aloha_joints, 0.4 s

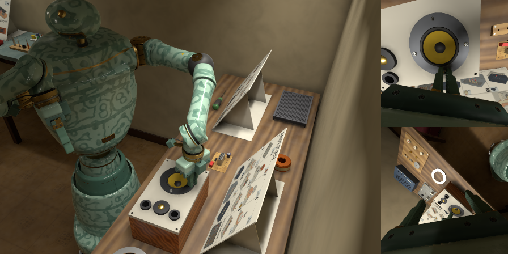R joints 120 60 -72 135 -125 125 134, 399 -225 368, 42 2 -91, -89 19 -41, 96. L joints 109 13 -114 70 -98 86 -150, 583 80 145, 0 -1 -100, -5 100 -1, 8. Torso joints 273. Base. Camera 1134 -411 963, -59 52 -62, 66 75 0
[1.910, 0.225, -1.991, 1.215, -1.709, 1.504, -2.617, 0.07, 2.098, 1.039, -1.260, 2.363, -2.184, 2.177, 2.335, 0.88, 0.273, 0.000, 0.000, 0.000]

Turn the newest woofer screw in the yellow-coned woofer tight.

[1.905, 0.224, -1.980, 1.210, -1.721, 1.514, -2.297, 0.21, 2.099, 1.038, -1.260, 2.363, -2.184, 2.178, 2.336, 0.88, 0.273, 0.000, 0.000, 0.000]
